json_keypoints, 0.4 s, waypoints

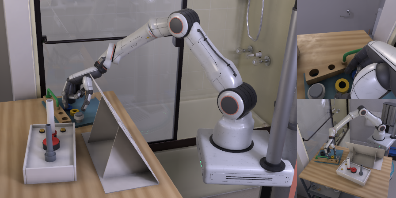R 714 -262 52, 11 49 -87, 98 -22 0, 36, tips 21 27 177, 21 106 178, 9 62 105, -14 57 94, -30 55 85. Base. Camera 402 1439 886, -1 -91 -42, -100 -1 4
{"arm": {"points": [700.8, -320.6, 156.0, 687.2, -256.0, 51.9, 741.7, -268.3, 52.2], "thumb": [21.2, 26.8, 176.9], "index": [21.4, 106.3, 178.0], "middle": [8.6, 61.7, 105.4], "ring": [-13.8, 56.7, 93.6], "little": [-30.1, 55.4, 84.6]}, "base": [0.0, 0.0, 0.000]}

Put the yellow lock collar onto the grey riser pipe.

{"arm": {"points": [700.2, -318.4, 156.3, 686.5, -254.1, 52.1, 741.0, -266.3, 52.4], "thumb": [21.2, 26.9, 176.9], "index": [21.9, 105.4, 178.5], "middle": [8.6, 61.9, 105.7], "ring": [-13.7, 56.2, 93.0], "little": [-29.7, 55.5, 84.6]}, "base": [0.0, 0.1, 0.000]}
